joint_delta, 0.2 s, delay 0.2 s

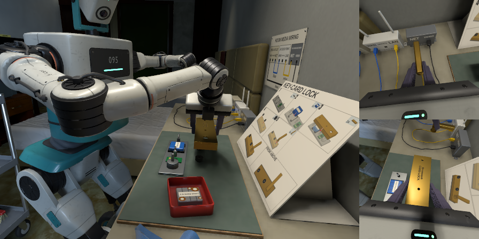R joints 80 22 -75 84 -75 73 -46, 467 62 97, -15 59 -79, 97 25 0, 69. L joints 108 92 -104 135 -118 75 61, 435 401 104, 55 14 -82, 26 -97 0, 21. Torso joints 238. Base. Camera 609 -606 344, -32 90 -30, 94 35 4

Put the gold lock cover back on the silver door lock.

R481601515597516511497490 L500500500501499500501490 B500500500
